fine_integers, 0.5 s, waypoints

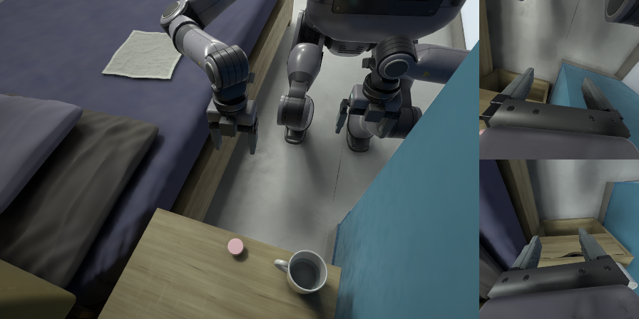R 461 -291 98, 9 -1 -100, 0 100 -1, 74. L 342 2 65, 0 0 -100, 0 100 0, 94. Camera 806 -164 600, -51 -18 -84, -21 97 -8
46136,-29056,9796,-6,30508,-80,7354,34162,209,6498,13,-31414,-8,9400

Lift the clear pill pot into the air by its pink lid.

60513,-26432,9907,-1,29191,-144,6038,34168,218,6468,14,-31408,-2,9400
